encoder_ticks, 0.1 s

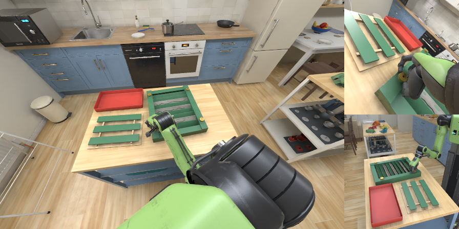R joints 2 1 123 -88 2, 465 -162 52, 0 0 -100, 100 -2 0, 8, tips 3 31 107, 31 63 108, 6 44 71, -10 41 64. Torso joints 752. Base. Head -35 52. Camera 112 -43 650, 51 -35 -79, -57 -82 0
2072,2061,3451,1041,2067,8,3,31,107,31,63,108,6,44,71,-10,41,64,752,0,0,2048,1651,2639

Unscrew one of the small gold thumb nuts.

2072,2060,3452,1041,2067,13,12,27,107,23,68,108,6,45,71,-10,41,64,752,0,0,2048,1652,2639
